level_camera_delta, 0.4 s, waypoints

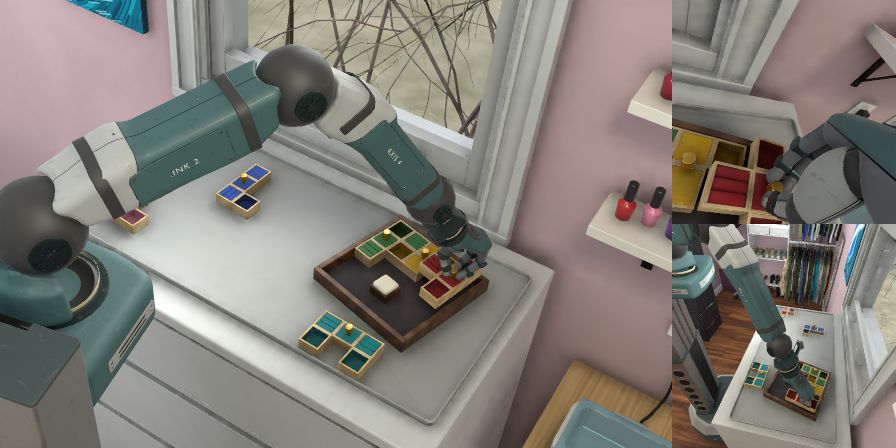R 269 1138 1101, -15 99 7, 95 12 30, 6, tips 16 38 123, 23 60 125, 6 58 125. Base. Camera 1222, 4 69 73, 100 -6 0

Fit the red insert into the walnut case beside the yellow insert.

R499515500500502501494t500506498i499497499m500496499 B500500500
